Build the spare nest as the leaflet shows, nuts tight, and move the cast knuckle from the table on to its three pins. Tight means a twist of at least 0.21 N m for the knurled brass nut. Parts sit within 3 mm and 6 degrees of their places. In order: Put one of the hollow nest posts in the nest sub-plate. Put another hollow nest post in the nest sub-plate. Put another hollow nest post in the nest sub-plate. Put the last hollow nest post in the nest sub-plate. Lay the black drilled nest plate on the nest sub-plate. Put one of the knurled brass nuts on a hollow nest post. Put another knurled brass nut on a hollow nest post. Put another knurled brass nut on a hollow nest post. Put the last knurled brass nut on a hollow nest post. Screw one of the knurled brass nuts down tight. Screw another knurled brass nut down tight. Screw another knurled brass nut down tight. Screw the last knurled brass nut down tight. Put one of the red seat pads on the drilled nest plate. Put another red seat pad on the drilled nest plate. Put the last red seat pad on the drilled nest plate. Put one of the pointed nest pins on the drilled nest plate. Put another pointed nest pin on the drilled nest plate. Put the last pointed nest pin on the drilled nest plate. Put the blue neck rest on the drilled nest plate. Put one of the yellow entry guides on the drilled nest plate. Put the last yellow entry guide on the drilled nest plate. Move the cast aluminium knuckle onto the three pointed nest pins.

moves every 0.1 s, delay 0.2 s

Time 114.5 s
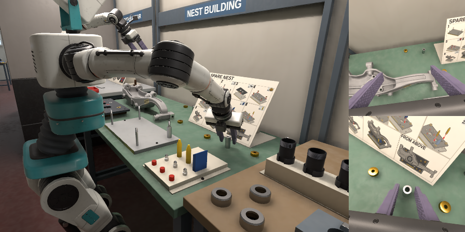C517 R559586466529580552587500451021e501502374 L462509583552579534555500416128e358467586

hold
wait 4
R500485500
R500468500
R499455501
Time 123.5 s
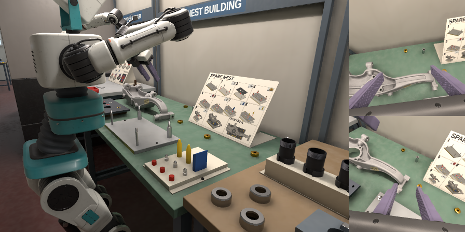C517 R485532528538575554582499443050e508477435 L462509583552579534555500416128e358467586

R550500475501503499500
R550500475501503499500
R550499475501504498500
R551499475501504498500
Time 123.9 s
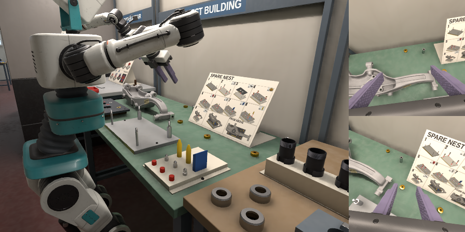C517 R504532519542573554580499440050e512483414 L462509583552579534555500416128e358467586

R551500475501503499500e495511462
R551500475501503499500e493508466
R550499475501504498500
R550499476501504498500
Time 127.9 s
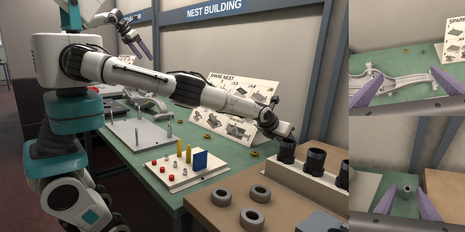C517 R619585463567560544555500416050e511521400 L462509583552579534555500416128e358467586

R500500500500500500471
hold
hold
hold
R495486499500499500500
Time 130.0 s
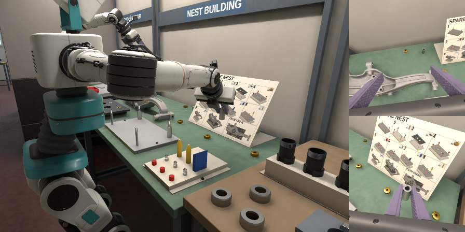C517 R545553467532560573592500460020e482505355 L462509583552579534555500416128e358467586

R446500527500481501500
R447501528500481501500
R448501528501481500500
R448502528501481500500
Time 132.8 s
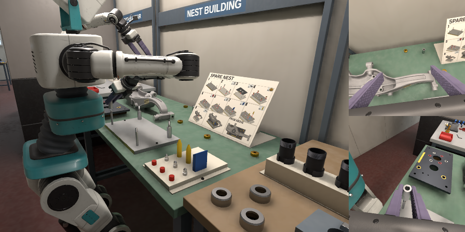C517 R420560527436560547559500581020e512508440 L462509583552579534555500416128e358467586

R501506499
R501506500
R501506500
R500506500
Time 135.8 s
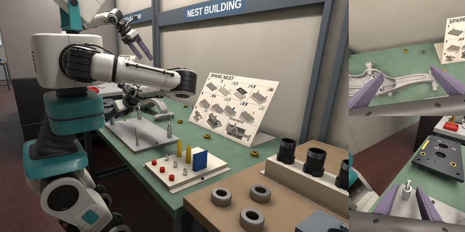C517 R420581527435560547559500581049e511521438 L463509583552579534555500416128e360466586

R514460491500503500500 L550500504500504500500
R508453495500505500500e506467487 L553500505500504499460e543491493
R504448499500508500500e503461492 L554501505500504499462e544494491
R508448500500511500500e502462488 L554504505501504499500e544499491
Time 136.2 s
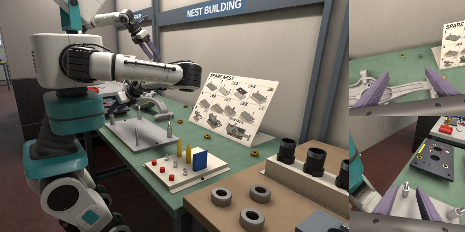C517 R426566523438560550563500578049e514510430 L482509585552579531551500414078e377462584

R517451498500514500500e501466478 L553507505501505499500e544505491
R531460494500515501500e500475465 L552512505500505499500e543510492
R542471490500513501500e499486454 L550518505500505499500e542515491
R549480488500511500500 L548526504500505499500e539520492
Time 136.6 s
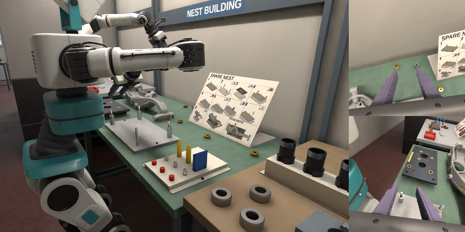C517 R434542521450560562578500563049e514495421 L507512587554580527544500410050e397463580

R552486487500510500500 L544532504501506499500e536523492
R553491486500509500500 L537537504501506499500
R553495485500508500500 L530543503500505499500
R554497486500507500500 L524547502500505499500
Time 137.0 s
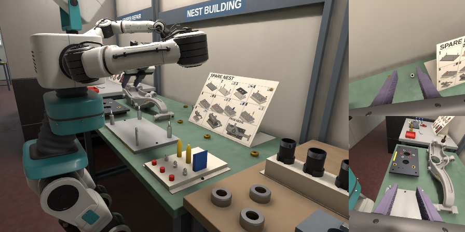C517 R454536517459560569586500551049e512495399 L525524589556580523537500407050e413473576

R554498486500507500500 L518550502500505499500
R553500485500507500500 L512552501500505499500
R554500485500508500500 L508553500501504499500
R554500486500509500500 L504553500501504500500
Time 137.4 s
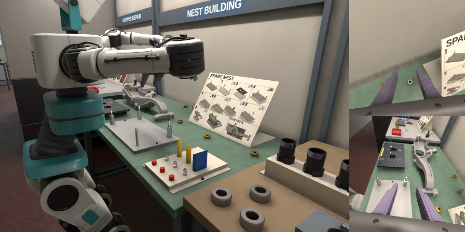C517 R480534509468560573591500540049e507500385 L534548589558580517530500404050e421486576

R553500486499509500500 L501552500500504500500
R546501487499508500500 L500545500500503500500
R536500490500507499500 L500535500500502500500
R521500494e497497496 L500520500
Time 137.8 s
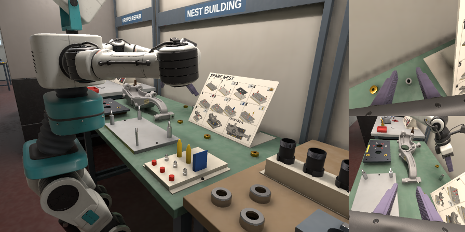C517 R503535503477560577596501529049e504502378 L535570589558580515524500403050e423498576

R508500498 L499507500500501500500
hold
hold
L500512500
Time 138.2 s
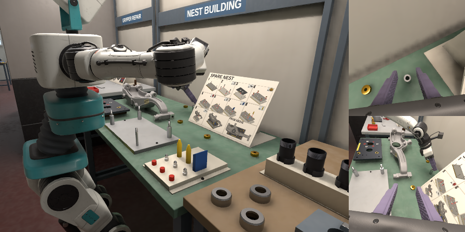C517 R508535502480560577597500526049e503502377 L535575589558580514523500403050e424501576

L500523500
L499527501
L499522501
L499514501
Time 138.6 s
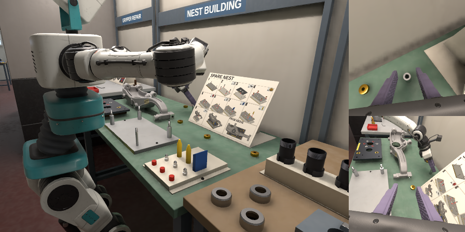C517 R508535502480560577597500525049e503502377 L535583589558580514523500403050e425506575

hold
L500500500
L500500499500500500460
L500500500500500500460
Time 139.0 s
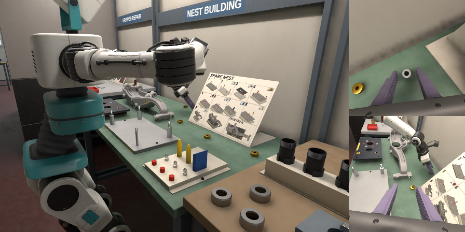C517 R508534502480560577597500525049e503502377 L535586589558580514523500403050e425508575

L500500500500500500460
hold
L500500500500500500469
hold
hold
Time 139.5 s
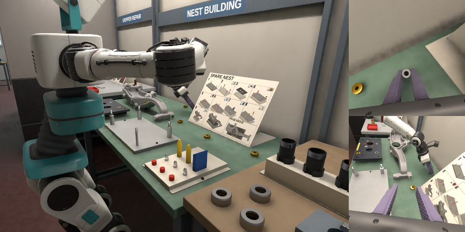C517 R508535502480560577597500525049e503502377 L535586589558580514523500403020e425508575

hold
L500484500500501500500
L500467500500504500500
L500456499500508499500
L499457494499513500500
L495464486499516500500
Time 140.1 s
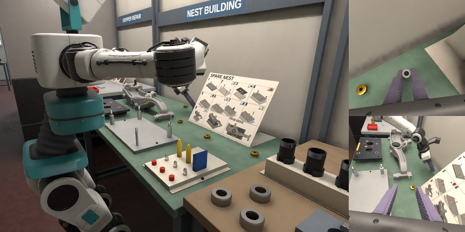C517 R508534502480560577597500525049e503502377 L535575589560580510517500401020e422502577

L489473476500518500500e485487511
L482481465500518500500
L477485456500517500500
L475489451500515500500
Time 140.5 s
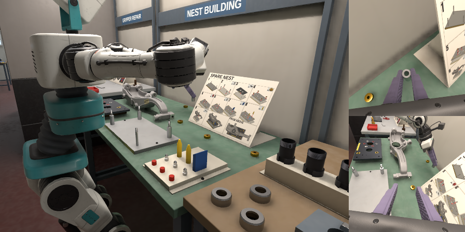C517 R508535502480560577597500525049e503502377 L530562579560580495491500400020e416497582

L474493450499513500500
L473496450499511501500
L473498450500510501500
L473499450500510501500e492489502
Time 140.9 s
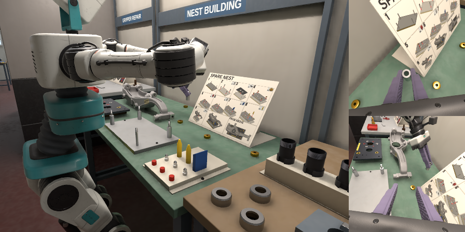C517 R508535502480560577597500525049e503502377 L519559558558580483472500404020e408493586

L473500450499510500500e496490500
L473500450499511500500
L473500450499513500500
L473500450499514501500
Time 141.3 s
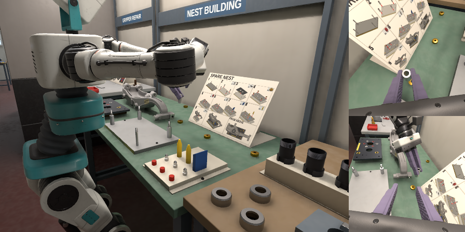C517 R508535502480560577597500525049e503502377 L509558539555580476459500409020e405488587

L473500450500514501500
L472500449500513500500e508494494
L472500450500513500500e509492493
L472500450500514500500e512496492
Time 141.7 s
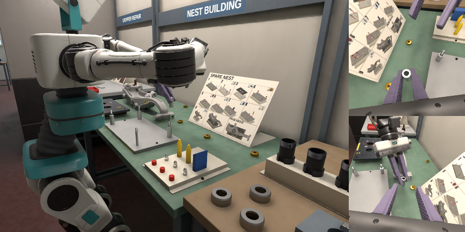C517 R508535502480560577597500525049e503502377 L497558517549580465442500419020e407487585

L473500450499514501500e515498490
L473500451499513501500e517498488
L472499451499513500500e518495485
L472500451500514500500
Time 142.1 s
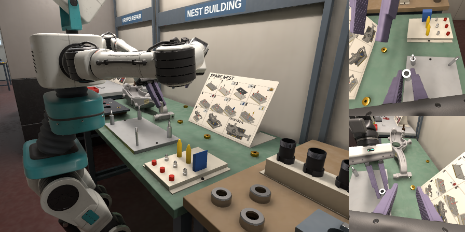C517 R508535502480560577597500525049e503502377 L485558495541580456427500432020e413485581

L472500451500514500500
L472500451499513500500
L473500454499512500500
L478504464500510500500
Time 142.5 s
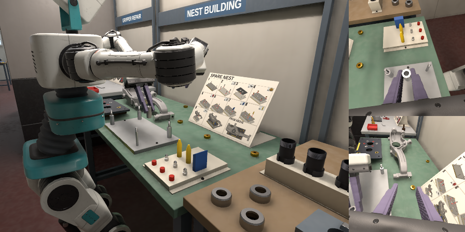C517 R508535502480560577597500525049e503502377 L473558473531580449414500448020e423483572

L486508476500507500500e514502485
L493506488e507502492
L498502497499501500500e501501499
hold
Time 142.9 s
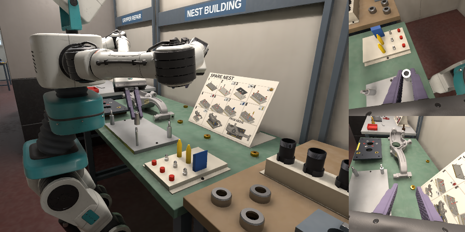C517 R508534502480560577597500525049e503502377 L465561460524580445408500460020e430484565

hold
L500502501
L501505501
L501506500
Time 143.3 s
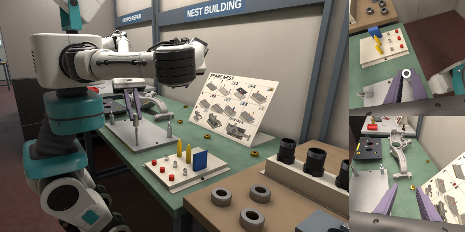C517 R508534502480560577597500525049e503502377 L465561459524580445408500460020e429484566

L500506500
L499506500
L499506500
hold
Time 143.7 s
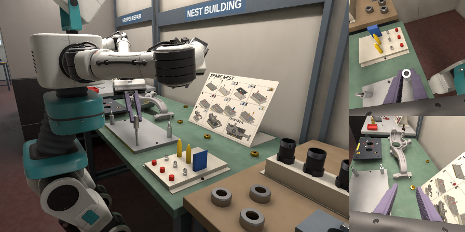C517 R508535502480560577597500525049e503502377 L465564460524580445408500460020e430486566

hold
L500500500
hold
L500502500
L500513500
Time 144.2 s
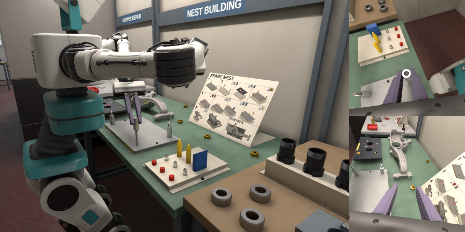C517 R508535502480560577597500525049e503502377 L465565460524580445408500460020e430487566

L500526500
L500533500
L500533501e506522496
L500526501
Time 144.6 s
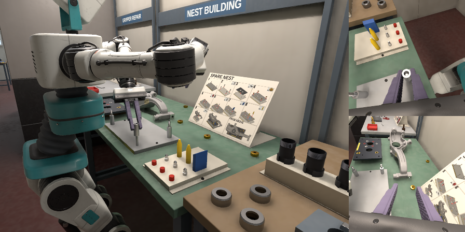C517 R508535502480560577597500525049e503502377 L465575459524580444408500460020e432494565

L500517500
L500508500
hold
hold
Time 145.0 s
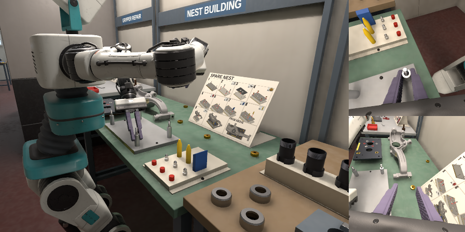C517 R508534502480560577597500525049e503502377 L465582459524579444408500460020e433499565

L500500500500500500500
hold
hold
hold
L500500500500500500530
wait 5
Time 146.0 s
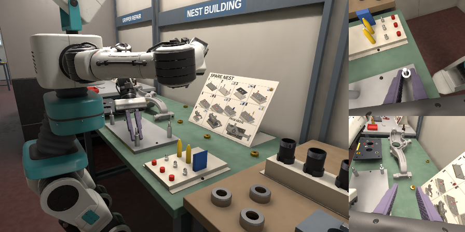C517 R508535502480560577597500525049e503502377 L465582459524579444408500460039e433500565

L500499501
L498491506
L495479513501500501540
L494467514501498502540
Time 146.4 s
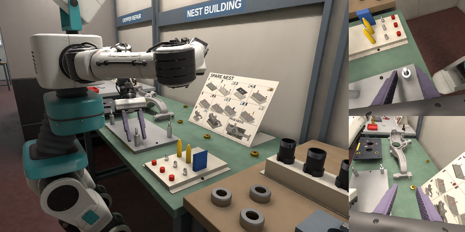C517 R508535502480560577597500525049e503502377 L465581460524579444408500460050e433498566

L495459511502495503540e486464507
L497461510503491505532e488464501
L500467510503487506500e490469498
L502475519504485507500
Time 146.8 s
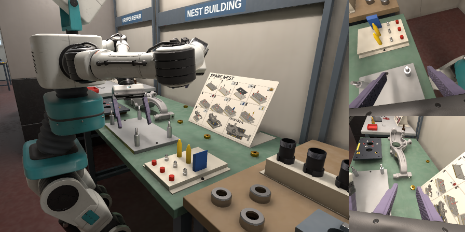C517 R508535502480560577597500525049e503502377 L463565466525582449412497453122e427484569

L503482532504484508500
L504487544504485507500
L505491551504487506500
L505494554503489506500
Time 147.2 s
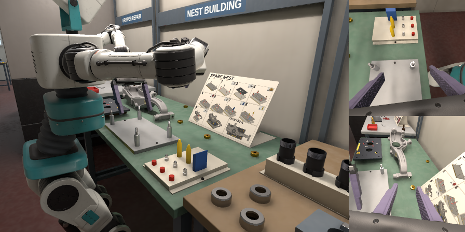C517 R508535502480560577597500525049e503502377 L464556479527587459426492434122e418476573

R500500501499501501540 L505496555503490505500
R496505509494504505540 L505498555503491505500e469503520
R489512520488508511540 L505499554503491504500
R485516529483512518540 L505500555503491504500
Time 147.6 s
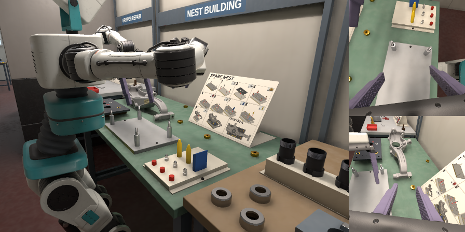C517 R508535503480562576597504523051e504501379 L466554503525591467438489423122e404477584

R483518532479515521540 L505501556503490505500
R483518529477518520532 L505501555503489506500
R485516526476521516500 L504501555504489506500
R486515526475522514500e504474559 L504501555504489505500e486500504
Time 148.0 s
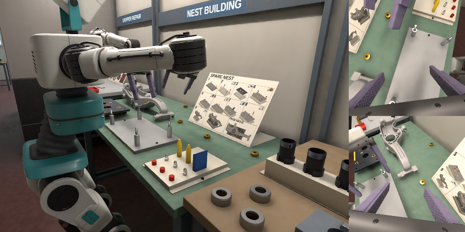C517 R500543516474576560594535496115e512495401 L468554527523594474451488414122e393480589

R485516528475523512500 L504501555504488505500e489498502
R486517529476526508500 L504501555504488506500
R486517529477528504500 L504501554504488506500
R488516527478529501500 L504501554504488506500
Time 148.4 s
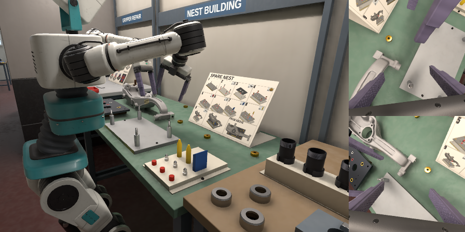C517 R494550528477590537577540450122e512485428 L469554551519597482468489406122e388481591

R488515526480529499500 L504500555504488505500
R488514528482530496500 L504500555504488505500
R487515530484531493500 L503500554504488506500
R487515529487526493500 L504501554504488506500e512498496
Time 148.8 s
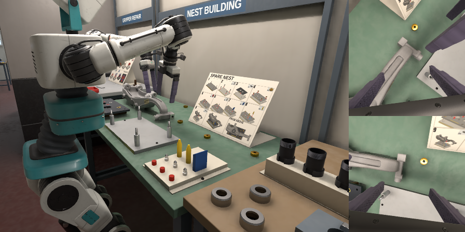C517 R489557540489598514546518413122e501479456 L471554575513599489486491401122e388482591

R489512524490520494500 L504501554504488505500
R494507514494512496500 L504500554504488505500
R498502506 L504500553504488506500
L504500545504490505500
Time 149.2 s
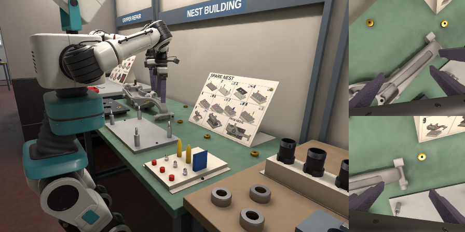C517 R484562550499600499517499401122e485483476 L472554599506600495505495400122e394483590

R500501500501500500500 L503500535504493504500
L502500521503496502500
R500500500 L501500508
hold
